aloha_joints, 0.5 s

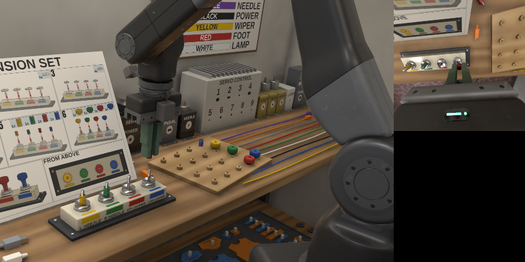R joints -42 37 96 0 47 10, 439 254 108, 0 0 -100, 53 -85 0, 11. Torso joints 462. Base. Camera -448 431 492, 90 -28 -34, -25 -96 11
[-0.735, 0.651, 1.673, -0.006, 0.814, 0.175, 0.10, 0.462, 0.000, 0.000, 0.000]

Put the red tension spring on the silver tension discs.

[-0.871, 0.667, 1.701, 0.002, 0.771, 0.305, 0.06, 0.462, 0.000, 0.000, 0.000]
